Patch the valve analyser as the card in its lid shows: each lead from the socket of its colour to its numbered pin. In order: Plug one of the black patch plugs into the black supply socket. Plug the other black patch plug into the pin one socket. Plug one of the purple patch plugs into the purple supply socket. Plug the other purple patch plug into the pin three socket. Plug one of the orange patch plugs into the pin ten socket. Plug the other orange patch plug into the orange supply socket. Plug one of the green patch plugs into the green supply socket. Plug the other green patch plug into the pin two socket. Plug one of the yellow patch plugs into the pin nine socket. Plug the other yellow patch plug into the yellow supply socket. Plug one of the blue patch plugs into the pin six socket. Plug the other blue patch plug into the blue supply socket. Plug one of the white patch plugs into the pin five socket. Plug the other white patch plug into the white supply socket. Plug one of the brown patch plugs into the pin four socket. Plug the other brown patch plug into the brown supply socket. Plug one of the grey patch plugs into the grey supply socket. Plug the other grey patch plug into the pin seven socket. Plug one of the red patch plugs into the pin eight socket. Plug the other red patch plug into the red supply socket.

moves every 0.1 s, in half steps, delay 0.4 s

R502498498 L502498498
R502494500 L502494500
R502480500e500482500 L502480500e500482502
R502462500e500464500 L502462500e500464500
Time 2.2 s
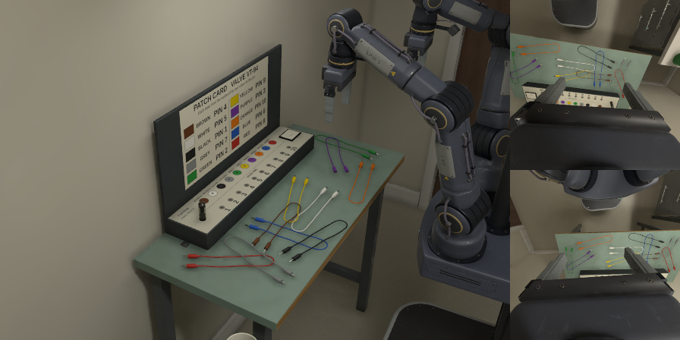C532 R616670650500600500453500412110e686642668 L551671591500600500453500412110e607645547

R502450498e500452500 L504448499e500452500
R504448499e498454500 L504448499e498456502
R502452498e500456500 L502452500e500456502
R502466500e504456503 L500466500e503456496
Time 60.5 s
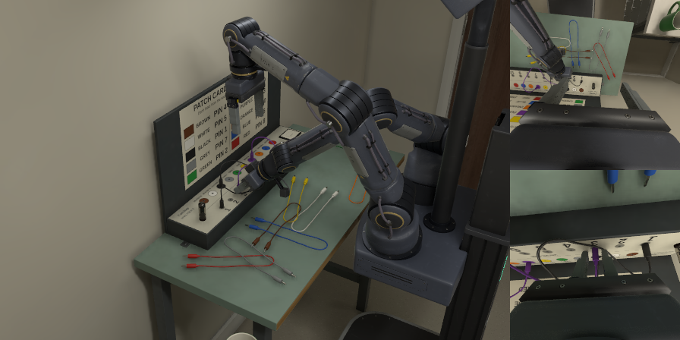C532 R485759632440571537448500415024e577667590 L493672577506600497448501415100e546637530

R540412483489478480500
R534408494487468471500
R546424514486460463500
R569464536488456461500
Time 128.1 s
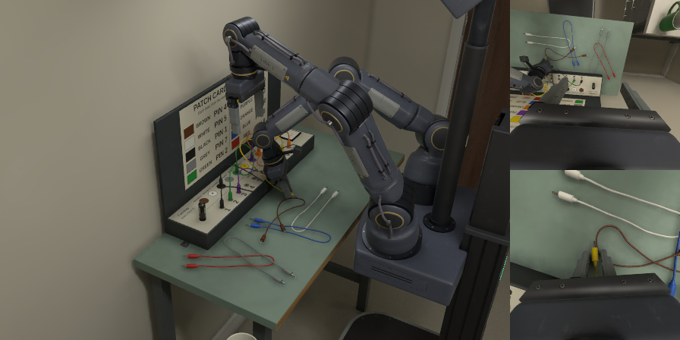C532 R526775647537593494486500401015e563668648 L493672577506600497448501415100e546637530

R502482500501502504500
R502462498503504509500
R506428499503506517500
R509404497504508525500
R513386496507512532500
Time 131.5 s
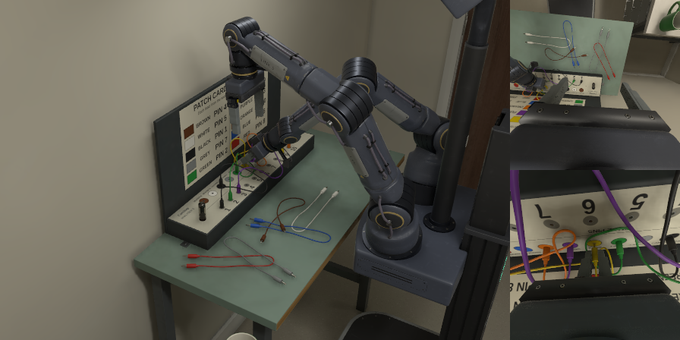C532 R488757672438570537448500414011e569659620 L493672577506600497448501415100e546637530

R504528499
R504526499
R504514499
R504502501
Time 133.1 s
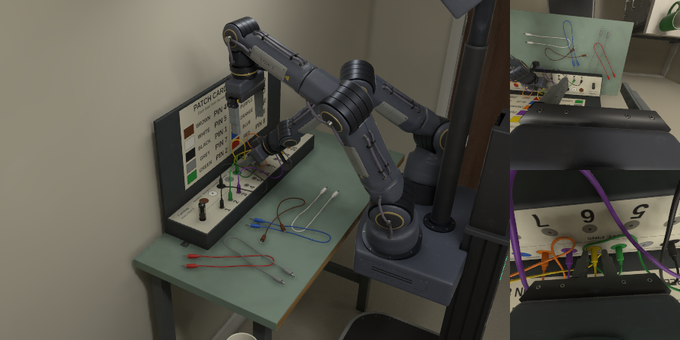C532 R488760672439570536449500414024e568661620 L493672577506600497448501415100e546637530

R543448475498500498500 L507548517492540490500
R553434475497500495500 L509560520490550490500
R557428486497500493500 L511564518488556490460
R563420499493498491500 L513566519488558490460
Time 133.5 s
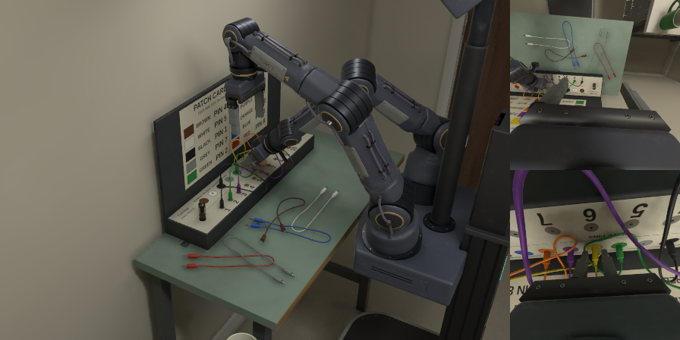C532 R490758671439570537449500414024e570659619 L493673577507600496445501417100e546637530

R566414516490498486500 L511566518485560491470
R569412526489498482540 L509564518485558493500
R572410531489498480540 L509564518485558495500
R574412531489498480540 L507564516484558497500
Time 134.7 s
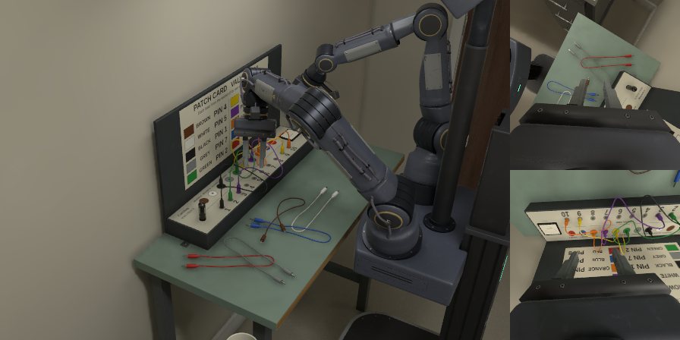C532 R529711678460589521452500412064e623628648 L496712588493591460402501517032e530645540

R585418535489498480500 L502564523488558510500
R585418535490498478500 L502564523490558512500e478522521
R581418535490498478500 L502562525491558515500
R581416535490498478500 L501564527493560515500
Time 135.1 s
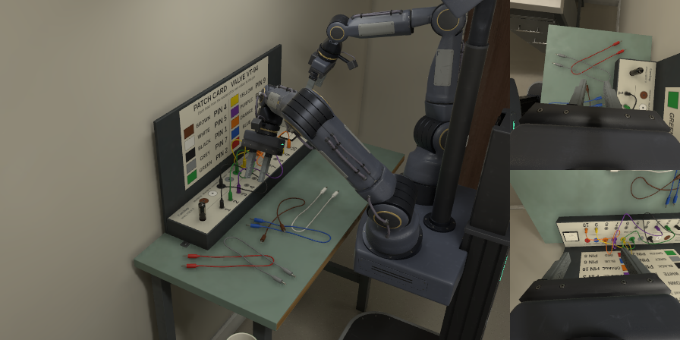C532 R546696685473595514454499411100e636629654 L496726592472586457417501556032e527648545

R580416532491498480500 L503564529493560515500
R567430526493498483500 L503562527495558515500
R548450518495498485500 L503562529497556516500e474536524
R527470511496498489500 L504564525499556516500e468544521
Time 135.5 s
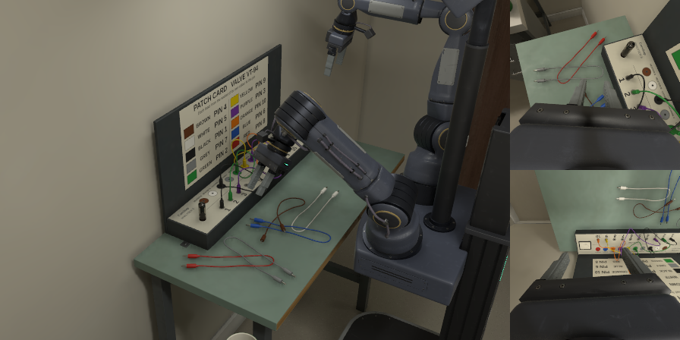C532 R563680692486599506455499411100e642629656 L497739597449579467446501584032e523652550

R511486504 L503568519501552516500e464552518
L504564511502542513500
L503550507503530509500
L502530502501518504500
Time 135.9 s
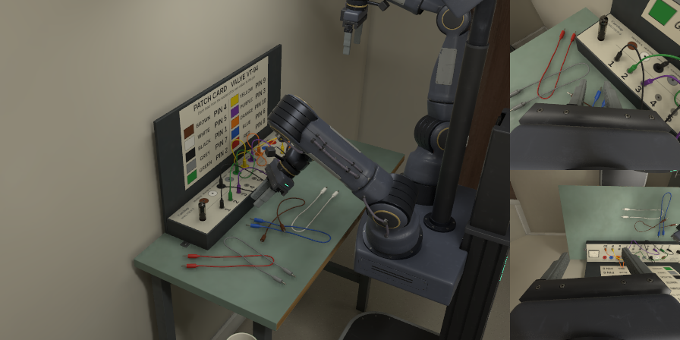C532 R576666698498600500457499410100e640629656 L497752603431572489485501599032e518657555

L502514500
hold
hold
L500498498
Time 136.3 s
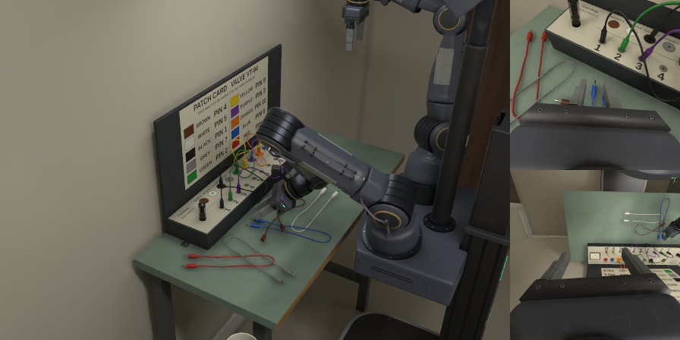C532 R578664699500600499457500410100e639629656 L497765606425565511515500599032e512667558

hold
hold
R501500496 L499500496
R501500494
hold
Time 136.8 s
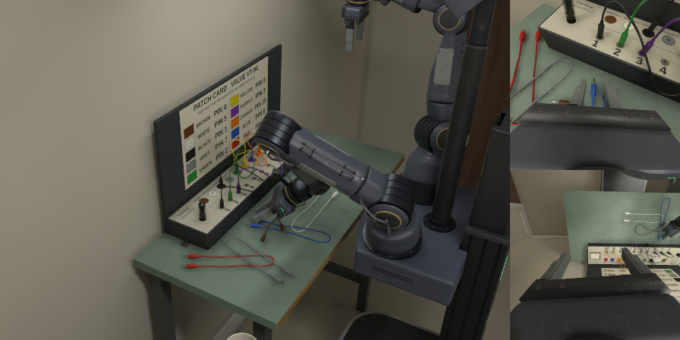C532 R578665699500600499457500410100e639629656 L498767606425565513518501598032e511669559

hold
hold
L502506500500500502492
L502516500
L502528500
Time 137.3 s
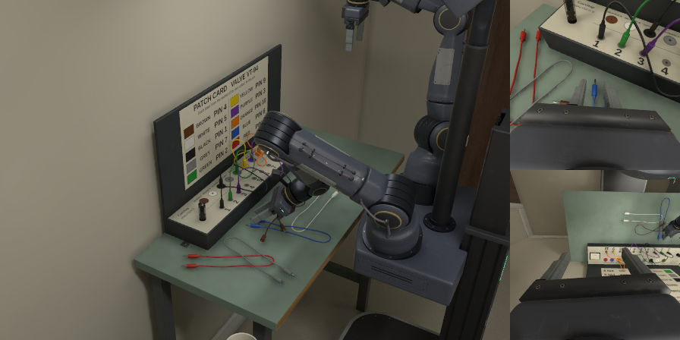C532 R578665698500600500457500410100e639629656 L497767606425565513518501598032e511669558

L502534498502500500500
L502532498
R502498498 L502524498
L502512500
L502504498500498502476
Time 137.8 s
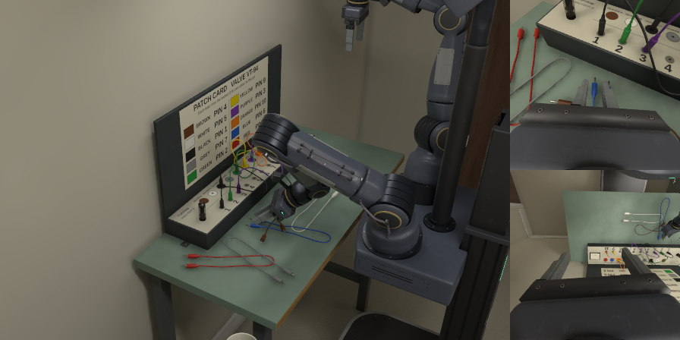C532 R578665698500600499457500410100e639629656 L497770606425564513518501598024e510672560

hold
L500500498500500500500
hold
hold
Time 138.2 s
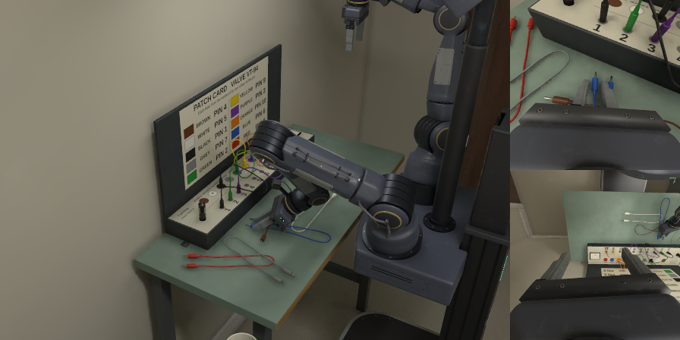C532 R578665698500600499457500410100e639629656 L497776606425564514518500598024e508677562

hold
L502498498
L502486498501494496500e502488490
L502466498499486492500e511468484
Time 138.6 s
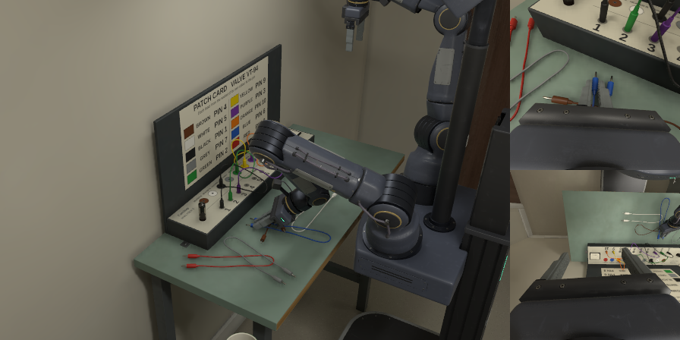C532 R578665698500600499457500410100e639629656 L498776606424564513517500598011e508677563

L502438500499474484500e527436472
L506416503498464475500e540418466
L515406509501456470500e544420467
L524412512504452466500e537440474
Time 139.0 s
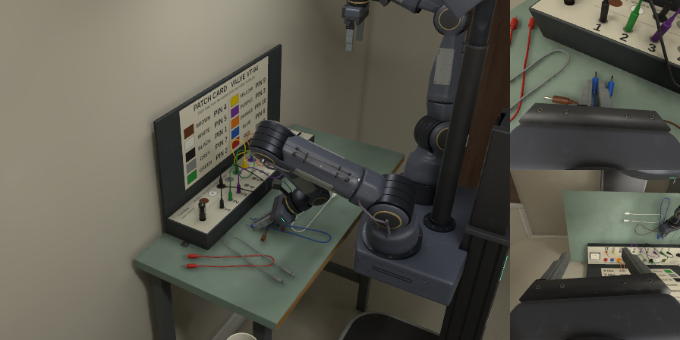C532 R578665698500600499457500410100e639629656 L498775606425565512516500599010e508677562

L529416517506450465500e530458477
L529414519510448465500e524468480
L529418519512450466500e517478483
L528420523514450468500e513482486
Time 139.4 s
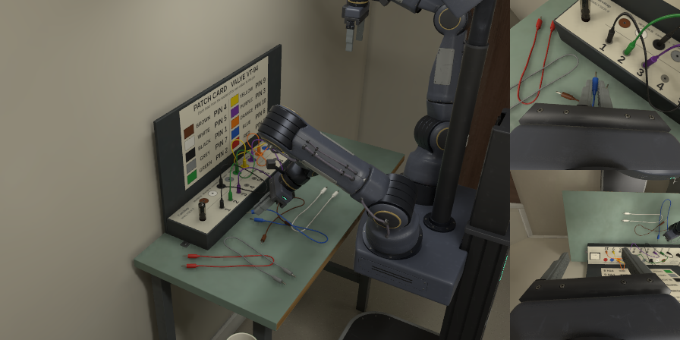C532 R578665698500600499457500410100e639629656 L499760607435575495493500600010e515662556

L525428531518450469500e507492493
L522436538521450471500e502498500
L516450546523450474500e497504506
L513458555525448476500e492510511
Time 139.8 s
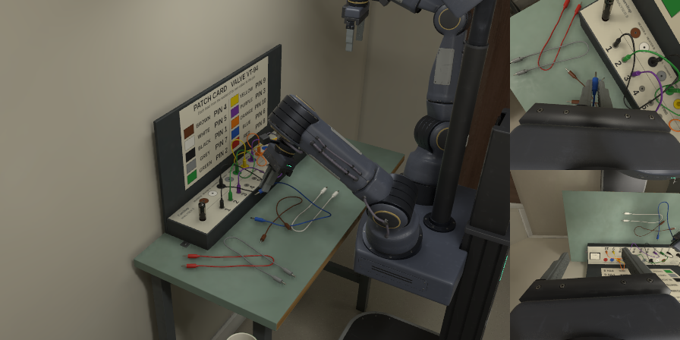C532 R578665698500600499457500410100e639629656 L504743611459589482459499591010e520655552

L507472562526450478500
L502480571530450481500
L496492579531452483500
L493500584533452487500
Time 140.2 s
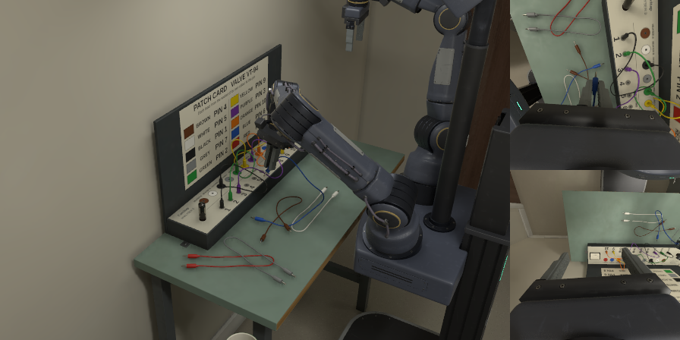C532 R578665698500600499457500410100e639629656 L508729619485598486429499571010e521654551

L490504590534450490500
L488504589534450492500
L485508587535450496500
L486514581535450500500
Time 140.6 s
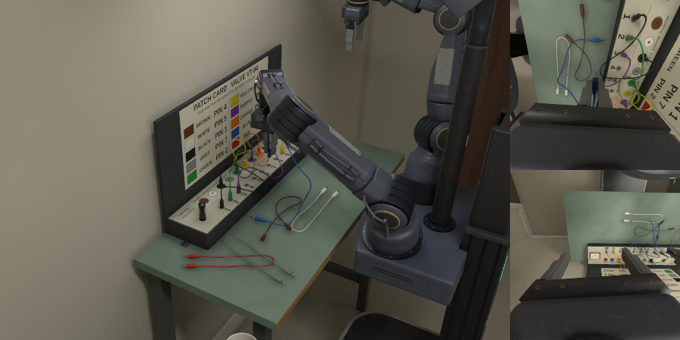C532 R578665698500600499457500410100e639629656 L509725633501600503409500542010e519657555

L489528565536450502500e499502508
L492544547535450506500e505496505
L494562523533452510500e517482507
L498570510530456511500
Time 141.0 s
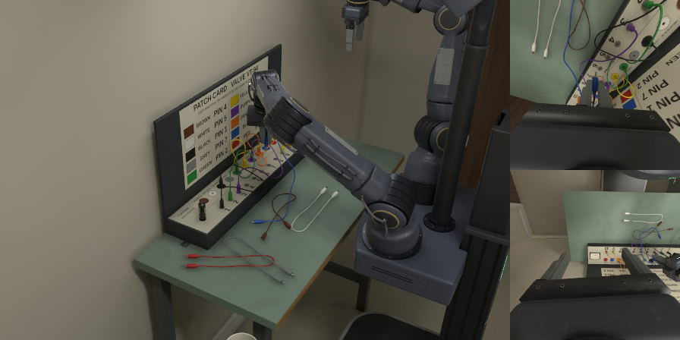C532 R578665698500600499457500410100e639629656 L506727652502596527400500507010e517660559

L500566500527464511500
L503558496519474507500
L503550494513478506500
L503542496508486503500
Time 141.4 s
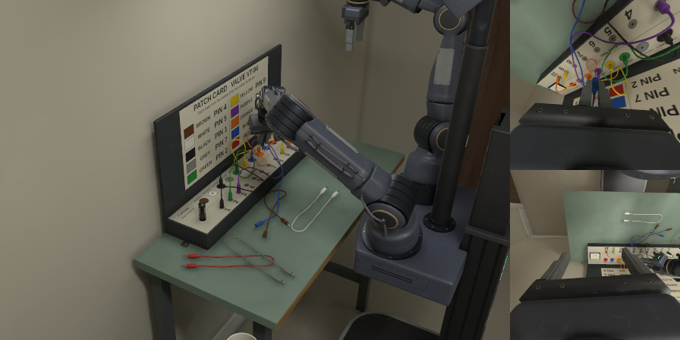C532 R578665698500600499457500410100e639629656 L503735663485587547404499471010e519658561

L503536496506492501500
L501524496
hold
hold
